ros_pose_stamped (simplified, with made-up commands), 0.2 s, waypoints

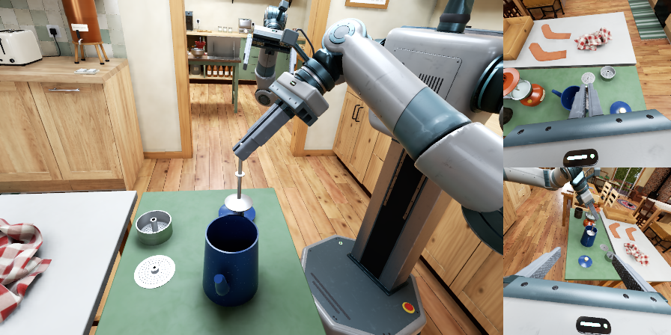R 431 -270 369, 49 72 -49, 86 -50 13, 128. L 672 38 290, 68 -14 -72, -21 -98 0, 6. Camera 884 440 529, -43 -74 -52, -88 47 6
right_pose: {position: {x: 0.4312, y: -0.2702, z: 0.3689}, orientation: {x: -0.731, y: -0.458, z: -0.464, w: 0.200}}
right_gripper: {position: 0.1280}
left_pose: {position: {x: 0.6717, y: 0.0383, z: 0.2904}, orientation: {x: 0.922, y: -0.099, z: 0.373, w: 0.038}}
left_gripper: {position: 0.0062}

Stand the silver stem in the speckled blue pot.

right_pose: {position: {x: 0.4311, y: -0.2702, z: 0.3690}, orientation: {x: -0.731, y: -0.459, z: -0.464, w: 0.200}}
left_pose: {position: {x: 0.6825, y: 0.0529, z: 0.2914}, orientation: {x: 0.922, y: -0.099, z: 0.373, w: 0.039}}
left_gripper: {position: 0.0000}
